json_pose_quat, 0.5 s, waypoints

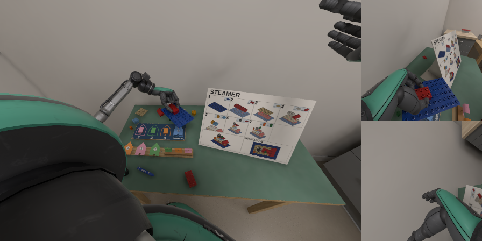R 553 -36 534, 58 80 15, 80 -53 -28, 96, tips 15 -12 123, 21 106 124, 4 106 125, -13 107 122, -28 104 102. L 453 346 172, -19 -61 -77, -95 30 0, 14, tips 15 -27 124, 15 -67 125, 6 -45 63, -10 -42 56, -22 -42 51. Base. Head 34 44. Camera 97 47 578, 55 40 -73, 56 -83 -4
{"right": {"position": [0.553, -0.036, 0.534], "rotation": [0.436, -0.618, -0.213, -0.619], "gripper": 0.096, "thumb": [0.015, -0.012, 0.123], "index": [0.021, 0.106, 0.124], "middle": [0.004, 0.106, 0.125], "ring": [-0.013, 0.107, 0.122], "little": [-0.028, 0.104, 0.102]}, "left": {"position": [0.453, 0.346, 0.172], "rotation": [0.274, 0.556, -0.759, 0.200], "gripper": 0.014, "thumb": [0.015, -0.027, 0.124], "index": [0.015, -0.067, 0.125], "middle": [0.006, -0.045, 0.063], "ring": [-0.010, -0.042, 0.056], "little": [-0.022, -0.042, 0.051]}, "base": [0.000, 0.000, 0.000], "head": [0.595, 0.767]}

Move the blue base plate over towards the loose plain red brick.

{"right": {"position": [0.553, -0.037, 0.534], "rotation": [0.436, -0.618, -0.212, -0.619]}, "left": {"position": [0.384, 0.168, 0.144], "rotation": [0.241, 0.672, -0.657, 0.242], "gripper": 0.000, "thumb": [0.018, -0.054, 0.115], "index": [0.019, -0.041, 0.116], "ring": [-0.010, -0.042, 0.057], "little": [-0.021, -0.041, 0.052]}}
